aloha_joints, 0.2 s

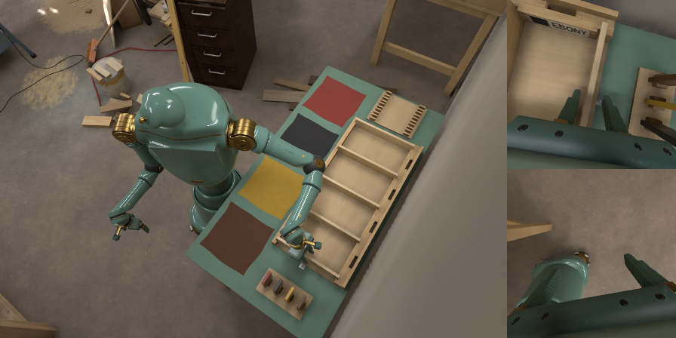R joints 3 -3 18 105 135 125 117, 342 -329 722, 0 0 -100, 0 -100 0, 110. L joints 14 64 -13 105 75 -106 115, 429 521 883, 19 34 -92, 88 -47 1, 38. Torso joints 340. Base. Camera 793 481 2396, -44 -14 -89, -12 99 -9
[0.237, 1.115, -0.228, 1.828, 1.302, -1.850, 2.003, 0.35, 0.049, -0.045, 0.323, 1.835, 2.352, 2.187, 2.043, 1.00, 0.340, 0.000, 0.000, 0.000]

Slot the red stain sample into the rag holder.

[0.330, 1.117, -0.274, 1.913, 1.361, -2.006, 2.136, 0.47, 0.050, -0.045, 0.323, 1.833, 2.352, 2.187, 2.043, 1.00, 0.340, 0.000, 0.000, 0.000]
